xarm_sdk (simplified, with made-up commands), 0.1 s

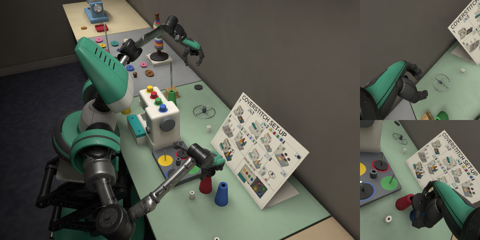R 524 -280 131, 1 -1 -100, 69 72 0, 28, tips 16 18 107, 16 77 108, 7 45 63, -10 43 56, -22 42 51. L 558 264 317, -1 0 -100, -100 0 1, 39, tips 15 -20 125, 24 -73 126, 6 -74 126, -10 -40 66, -21 -39 60. Base. Camera 305 -1005 1008, 11 77 -63, 99 -15 0
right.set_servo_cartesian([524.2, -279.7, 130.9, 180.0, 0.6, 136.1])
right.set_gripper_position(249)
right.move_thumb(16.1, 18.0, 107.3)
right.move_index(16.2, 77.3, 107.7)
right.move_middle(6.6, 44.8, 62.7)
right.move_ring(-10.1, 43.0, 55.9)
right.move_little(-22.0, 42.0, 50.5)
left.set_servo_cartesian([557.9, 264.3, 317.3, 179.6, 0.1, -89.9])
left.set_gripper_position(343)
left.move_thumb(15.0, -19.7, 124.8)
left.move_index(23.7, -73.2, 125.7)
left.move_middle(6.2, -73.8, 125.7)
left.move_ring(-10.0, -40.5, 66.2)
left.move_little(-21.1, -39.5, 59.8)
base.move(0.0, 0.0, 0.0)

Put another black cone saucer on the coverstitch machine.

right.set_servo_cartesian([516.0, -253.9, 128.1, 179.9, 0.4, 145.9])
right.set_gripper_position(115)
right.move_thumb(17.4, 29.7, 104.1)
right.move_index(18.0, 64.7, 103.9)
right.move_middle(6.6, 44.9, 62.7)
right.move_ring(-10.2, 43.2, 55.8)
right.move_little(-21.4, 41.6, 50.9)
left.set_servo_cartesian([557.8, 264.3, 317.2, 179.6, 0.1, -89.9])
left.move_thumb(15.1, -19.3, 124.8)
left.move_index(23.7, -73.3, 125.7)
left.move_middle(6.1, -73.8, 125.6)
left.move_little(-20.9, -39.5, 59.9)
